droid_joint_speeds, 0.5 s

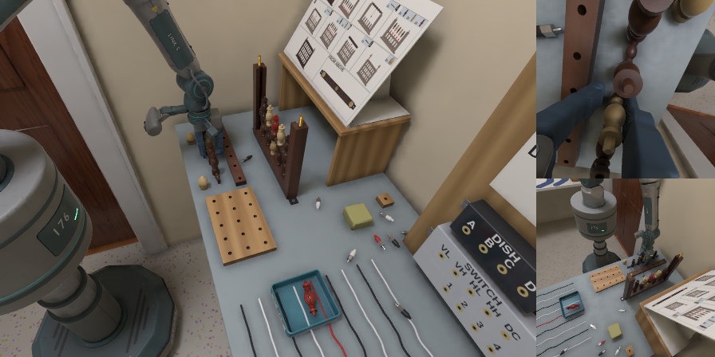R joints -36 54 105 0 21 -70, 453 306 13, -1 -1 -100, -96 -27 1, 34. Torso joints 269. Camera 591 -421 690, 6 67 -74, 100 -6 4

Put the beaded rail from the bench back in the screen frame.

[0.00, 0.01, -0.01, 0.00, 0.01, -0.02, 1.00, 0.000]
